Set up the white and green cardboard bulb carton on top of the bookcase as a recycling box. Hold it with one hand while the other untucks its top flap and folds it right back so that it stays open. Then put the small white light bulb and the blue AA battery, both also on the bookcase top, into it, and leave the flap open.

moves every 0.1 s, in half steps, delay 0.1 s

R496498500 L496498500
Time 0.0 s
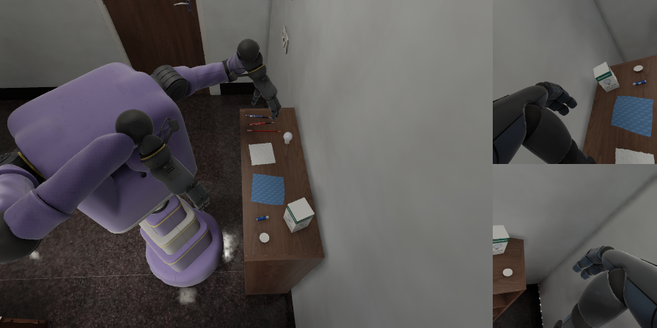C556 R465638322500600500573500431082t517489604i526592607m507592607e394609285 L517661418500600500427500568082t517511604i526408607m507408607e481668485

L500504494496496500500
L505514482490490502500
L509526470482484503500
L512536461476480503500
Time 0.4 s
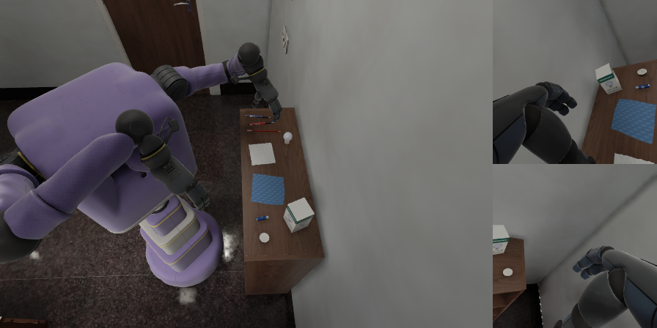C556 R465638322500600500573500431082t517489604i526592607m507592607e394609285 L519664416499600495424503564082t517511604i526408607m507408607e481669485

L516540457472478505500
L518542455472476505500
L518544455472476503500
L518544453470476503500
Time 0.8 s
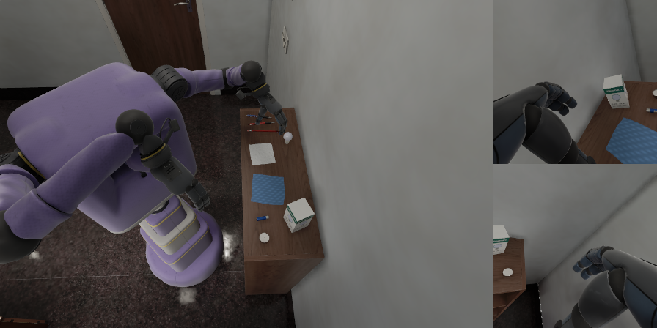C556 R465638322500600500573500431082t517489604i526592607m507592607e394609285 L523673405498597474413511549082t517511604i526408607m507408607e477677483

L518544453470474505500
L518544455472474505500
L516544455472476503500
L518544455470476503500
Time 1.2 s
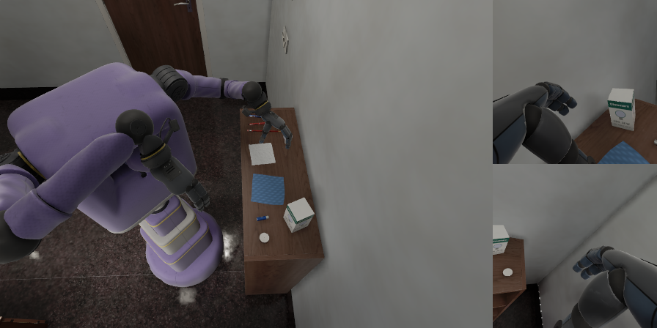C556 R465638322500600500573500431082t517489604i526592607m507592607e394609285 L528684394502589454405517528082t517511604i526408607m507408607e473687479

L518544455472474505500
L518546453472474505500
L518546453470476505500
L518546455470474505500
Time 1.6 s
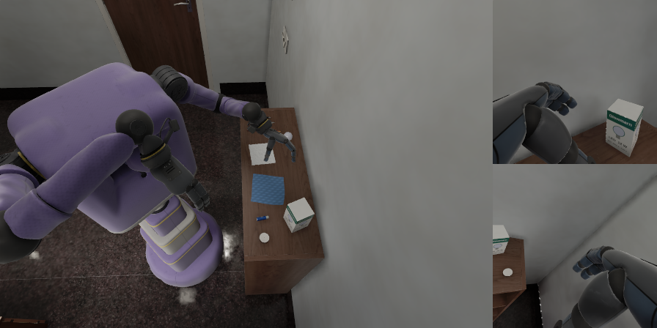C556 R465638322500600500573500431082t517489604i526592607m507592607e394609285 L532694383509577437402517506082t517511604i526408607m507408607e468700469

L516546455472474503500
L516546455472476503500
L518546453472476505500
L518544451472474505500
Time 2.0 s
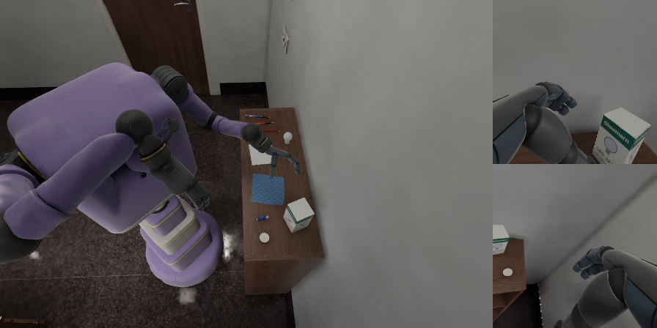C556 R465638322500600500573500431082t517489604i526592607m507592607e394609285 L537705373519562424402512485082t517511604i526408607m507408607e458713453

L518540453472474503500e462526418
L516538455474476505500e477514437
L512530461480482505500e490506456
L509522472484486503500e497502470
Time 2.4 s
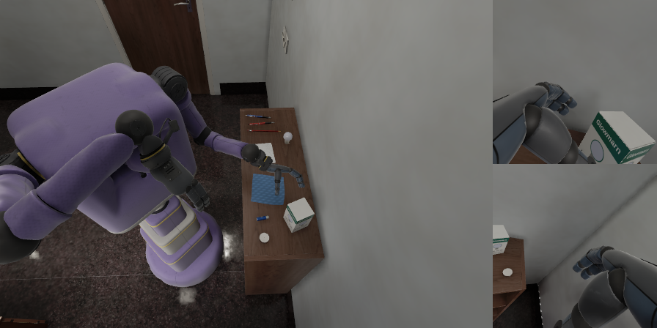C556 R465638322500600500573500431082t517489604i526592607m507592607e394609285 L542714361532546417406502465082t517511604i526408607m507408607e449719434

L505512486490490500500e499500482
L500502494
hold
hold
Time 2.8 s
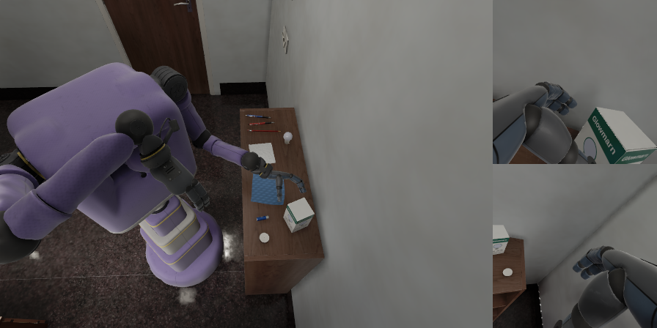C556 R465638322500600500573500431082t517489604i526592607m507592607e394609285 L542716358536542417408500461082t517511604i526408607m507408607e449719432

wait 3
L496494502
L496492504
hold
hold
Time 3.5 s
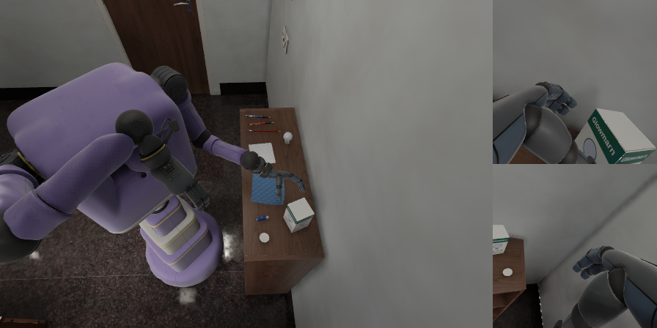C556 R465638322500600500573500431082t517489604i526592607m507592607e394609285 L542715359536542417408500461082t517511604i526408607m507408607e449719432

hold
L497518480e512498497
L500536460500502500500e522496493
L506538454e529494487
L512534455e533490482
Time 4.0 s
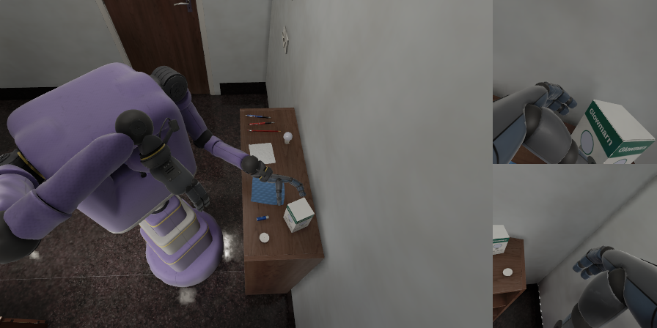C556 R464638322500600500573500431082t517489604i526592607m507592607e394609285 L542720354535542416408500462082t517511604i526408607m507408607e451718432

L514528459e533488478
L513522467e529490479
L505512482e517494485
L500502494e508498494
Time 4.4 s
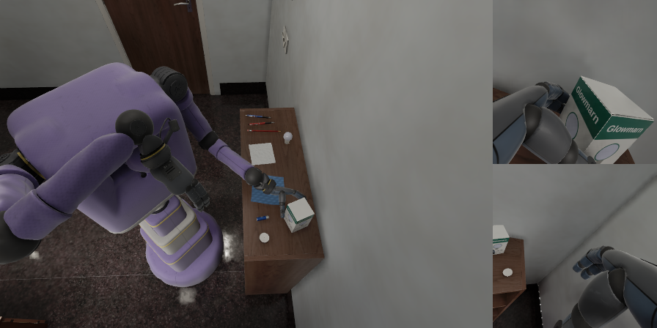C556 R465638322500600500573500431082t517489604i526592607m507592607e394609285 L546727345534542416407500462082t517511604i526408607m507408607e457716428

Le504500496
hold
Lt500496501i500505500m500505500
hold
Li500505500m500505500
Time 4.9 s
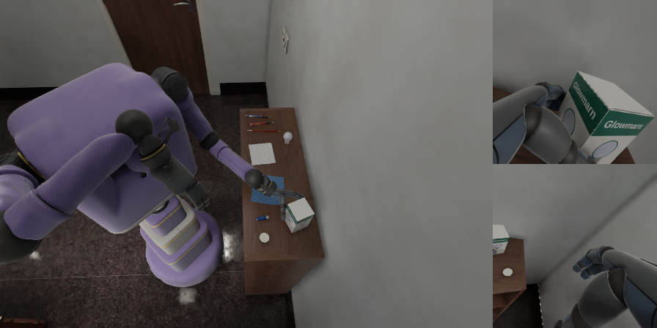C556 R465638322500600500573500431082t517489604i526592607m507592607e394609285 L546727344534542416407500462082t517510605i526409607m507409607e458716427

Lt500493501i500505500m500505500
Li500505500m500505500
Lt500496500i500505500m500501500
Lt500498500i500502500m500501500
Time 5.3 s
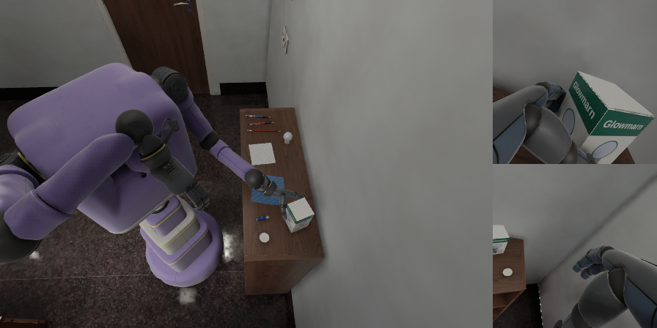C556 R465638322500600500573500431082t517489604i526592607m507592607e394609285 L546727344534542416407500462072t517503606i526415606m507415606e458716427

Lt500492501i500506500m500503500
Lt500486502i500511501m500506501
Lt500485502i500512501m500506501
Lt500485500i500514500m500508500
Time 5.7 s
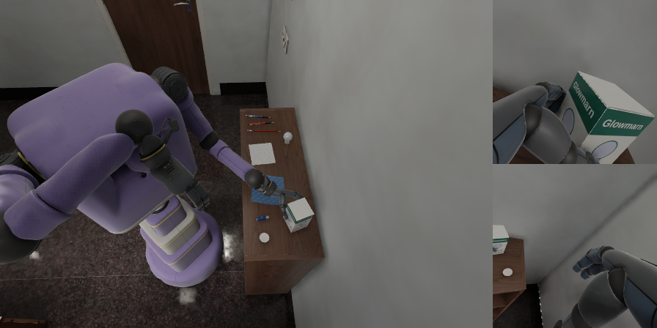C556 R465638322500600500573500431082t517489604i526592607m507592607e394609285 L546727344534542416407500462067t517499606i526417607m507417607e458716427

hold
Lt500487500m500509500
Lm500508500e519492511
L498496500500498500500e533486524
Le539484528
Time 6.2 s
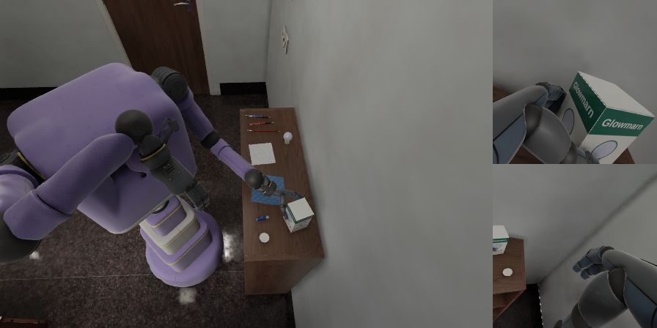C556 R464638322500600500573500431082t517489604i526592607m507592607e394609285 L546727344535542416408500462065t517498606i526418607m507418607e459716428

Le541482528
Le543478528
Le543474524
Le541474520
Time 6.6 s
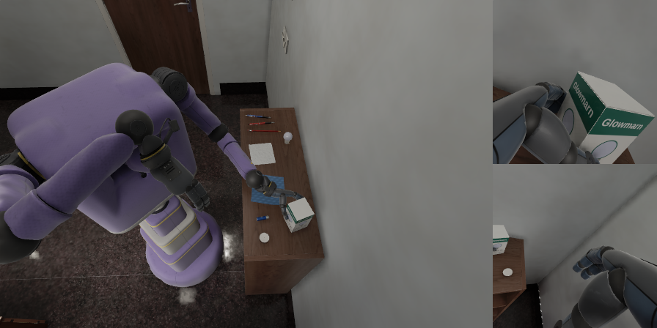C556 R465638322500600500573500431082t517489604i526592607m507592607e394609285 L546727344535542416408500461065t517498606i526418607m507418607e470710436

Le541472518
Le543470516
Le541468512
Le539468510
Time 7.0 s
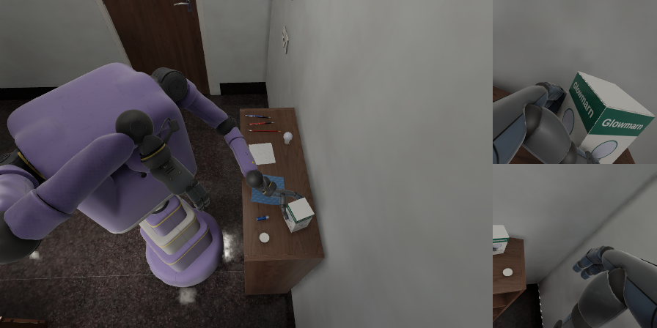C556 R465638322500600500573500431082t517489604i526592607m507592607e394609285 L546728344535542416408500461065t517498606i526418607m507418607e477706440

Le538466506
Le536466504
L490480498e530472505
L480456497e518480509
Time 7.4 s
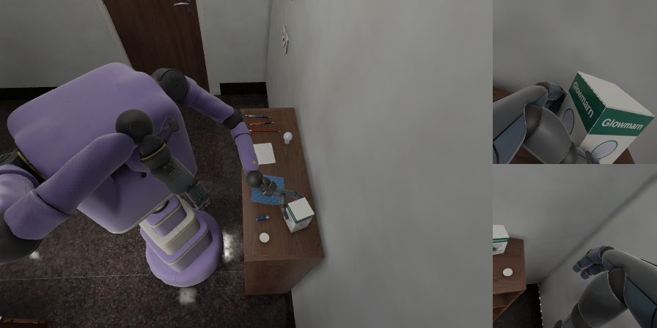C556 R465638322500600500573500431082t517489604i526592607m507592607e394609285 L546727345535542416408500462065t517498606i526418607m507418607e485698442

L459446488e508490502
L439450473e499504488
L424458459e493516472
L416462452e486520461
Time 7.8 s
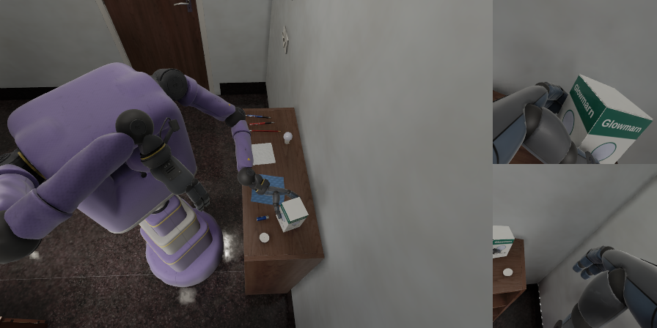C556 R465638322500600500573500431082t517489604i526592607m507592607e394609285 L536717341535542416408500462065t517499606i526418607m507418607e487696442

L414464450e484522453
L414466450e482522447
L414466450e477522441
L414466450e475520437
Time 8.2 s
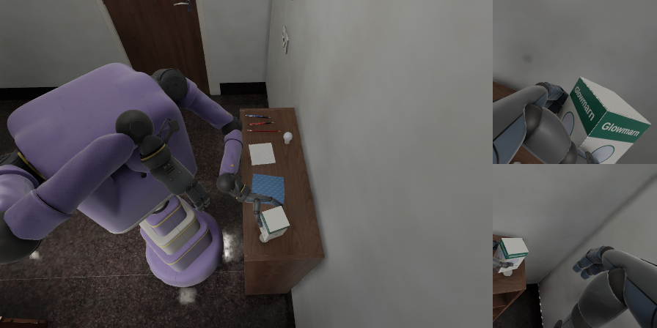C556 R465638322500600500573500431082t517489604i526592607m507592607e394609285 L518710330535542416408500461065t517499606i526418607m507418607e484701433

L414468450502502500500e473518433
L412472450e469516431
R489506488500504500500e488494493 L412476450e463514428
R479520469500510500500e473490481 L412484450e459510428
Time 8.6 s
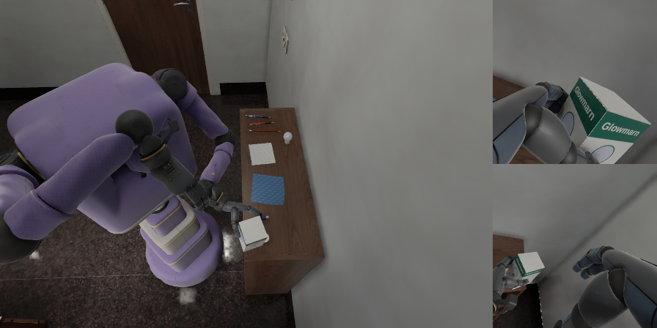C556 R464639321500600500572500430082t517489604i526592607m507592607e393609285 L497703317535542416408500462065t517499606i526418607m507418607e475706415

R470534451500514498500e466504468 L410492448e453508430
R463546438500520498500 L410498448e449506432
R459554430500522500500 L410500448e447502434
R459556428498522500500 L410502448500500502500e443498435
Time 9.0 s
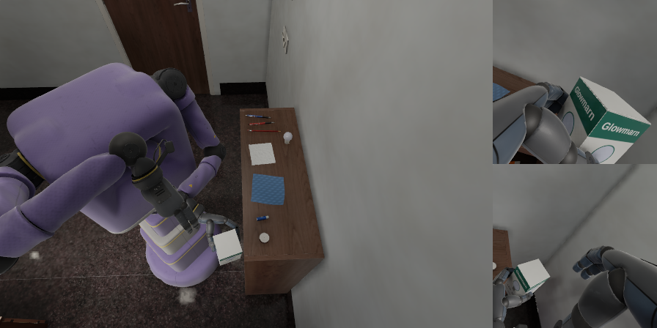C556 R458647309501600500563499422082t517489604i526592607m507592607e387610279 L479702307535542416408501462065t517499606i526418607m507418607e467707404

R457554428498524500500 L410502450e455484432
R457554430500524500500 L412502450e473468427
R461552434500522500500 L418502454e479460429
R467544441498518500500 L428502461e477460437
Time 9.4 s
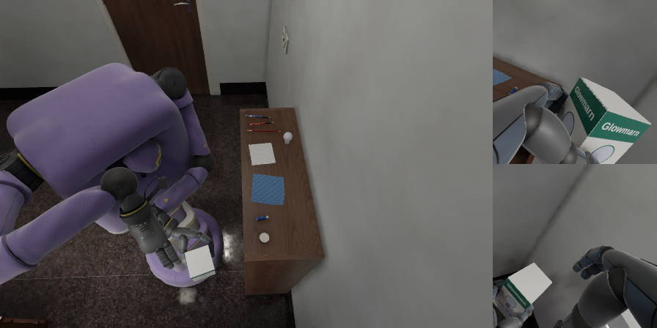C556 R449660293501600499548499412082t517489604i526592607m507592607e377617270 L460703295535542416408500462065t517499606i526418607m507418607e457704388

R474534455498514500500 L443500471e480464449
R481524469500512500500 L457500480500500500500e480476463
R489514484 L475500489e485488479
R496502498498502500500 L492498498
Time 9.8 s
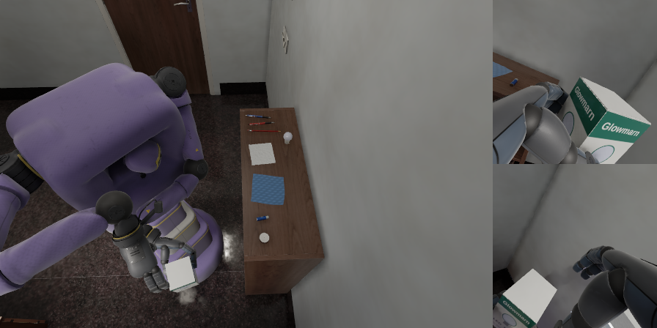C556 R444667283501600499539499408082t517489604i526592607m507592607e370622265 L448703288535542416408500462065t517499606i526418607m507418607e453696377

R500498504
hold
hold
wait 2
R500494506 L502498504
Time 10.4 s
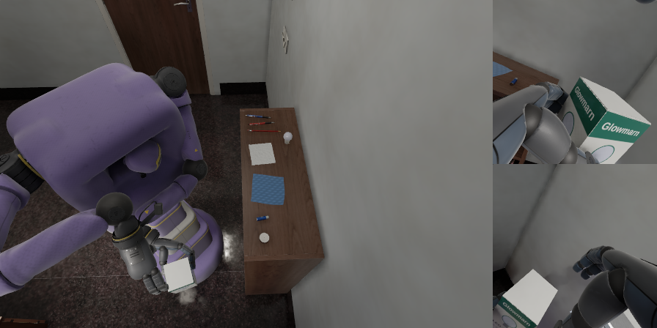C556 R443668282501600498539498408082t517489604i526592607m507592607e369623265 L448703288535542416408500462065t517499606i526418607m507418607e452696376

L502498506
R500494506
hold
hold
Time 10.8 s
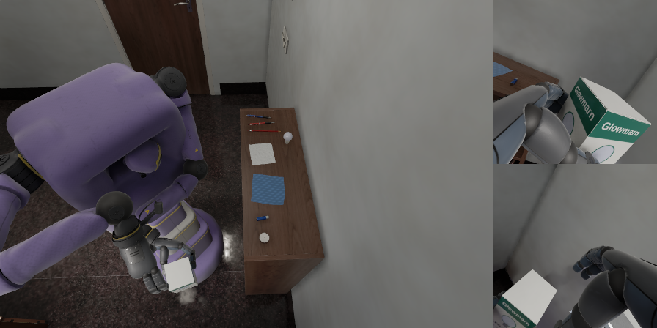C556 R444667283501600498539498408082t517489604i526592607m507592607e369622265 L448703288535542416408500462065t517499606i526418607m507418607e452696377

R506520500504502504500
R514544495508506506500
R518554495508506508500 L500498502
R518554493506506508500
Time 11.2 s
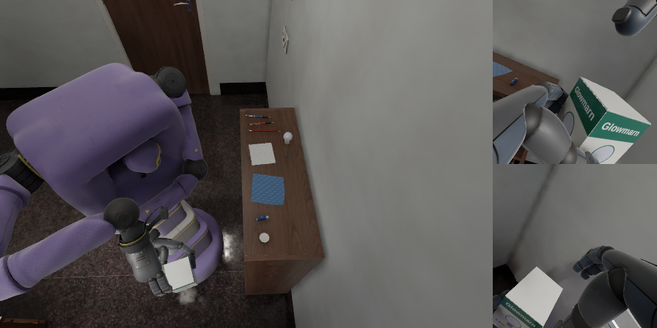C556 R446675282497600503536504407082t517489604i526592607m507592607e373627265 L448704288535542416408500462065t517499606i526418607m507418607e452696377

R512550497506504506500
R504542502504502504500
R500536502
R498532504
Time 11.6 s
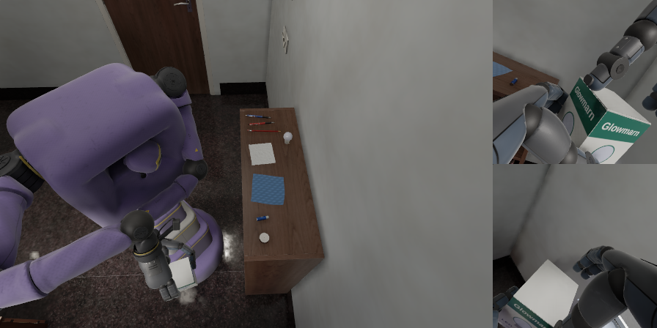C556 R448685281494600506533508406082t517489604i526592607m507592607e375631265 L448704288535542416408500462065t517499606i526418607m507418607e452696376

R498518506
hold
hold
Rt500504501i500495500m500495500
hold
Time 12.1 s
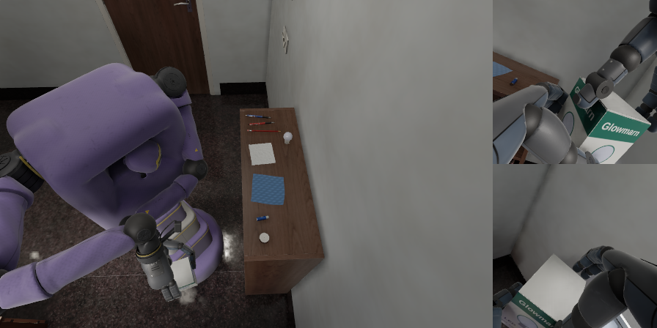C556 R448688281494600506534508406082t517489604i526592607m507592607e375633265 L448704288535542416408500462065t517499606i526418607m507418607e452696376

Ri500495500m500495500
Rt500507501i500495500m500495500
Ri500495500m500495500
Rt500505500i500495500m500495500
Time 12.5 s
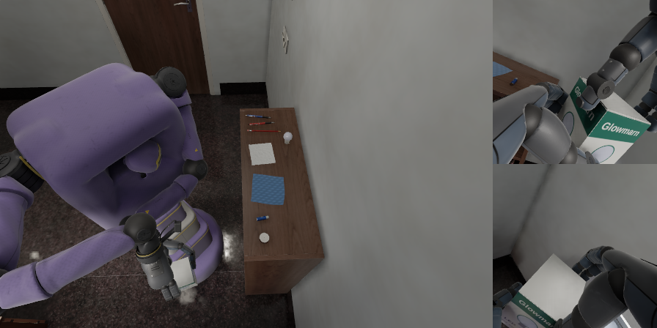C556 R448688281494600506534508406075t517495606i526586607m507586607e375633265 L448704288535542416408500462065t517499606i526418607m507418607e452696376

Rt500504500i500495500m500495500
Rt500499500i500499500m500499500
Rt500505501i500497500m500499500
Rt500511501i500493500m500497500
Rt500516501i500490500m500495500
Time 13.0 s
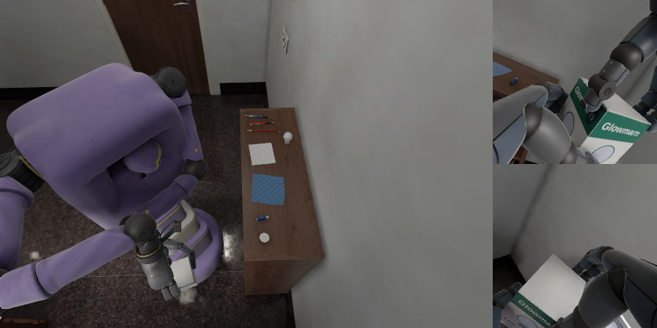C556 R448688281494600506534508406066t517499606i526582606m507582606e375633265 L448703288535542416408500462065t517499606i526418607m507418607e452696376

R500494502t500514501
R500490502t500514500i500489500m500494500
R500486502498502502500
R500484502498500504500
R502484502498500506500t500514501 Lt498485500m500506500
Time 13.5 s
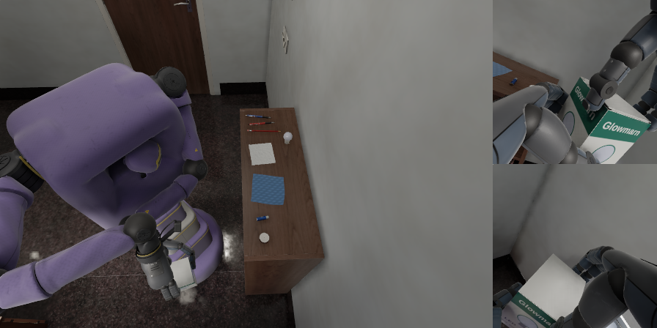C556 R448687281493600506533508406066t517500606i526581606m507581606e376633265 L448703288535542416408500462065t518499606i526419607m507418607e452696376

R502482502496500508500
R504482502495498512500
R506480502495498516500 Lt496485501
R508478502493498520500
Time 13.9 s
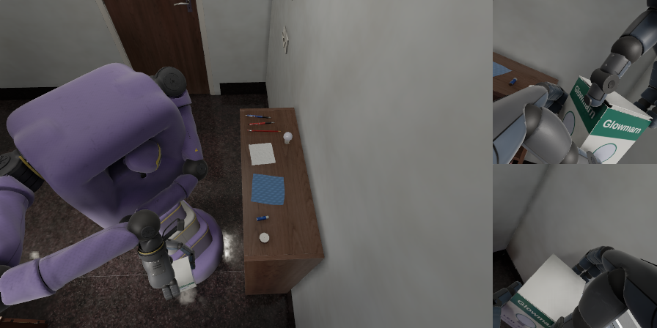C556 R448686281486599504534508406066t517499606i526581607m507581607e379631267 L448702288534541416407500462065t520500606i526419607m507419607e452696376

R508482506491498526500e546470532
R508486506489496531500e550460540
R508486506489496529500e546466540
R504490506493498516500e529480527
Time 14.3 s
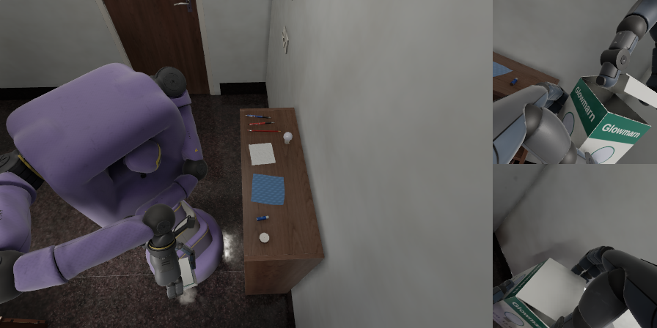C556 R449682281467594497534509406065t517500606i526580607m507580607e387624273 L448703288535542416408500462065t516499606i526419607m507419607e452696376

R500494504
hold
hold
hold
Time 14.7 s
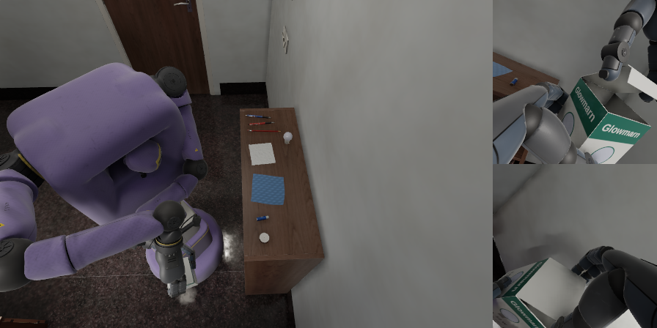C556 R450681281460592494533509406064t517500606i526580607m507580607e391622276 L448703288535542416408500462065t516499606i526419607m507419607e452696376

hold
R506488504496498504500t500511501i500493500m500497500 Lt501485501
R514480505494498510500t500509501i500494500
R522476509495498514500t500508501i500495500m500498500
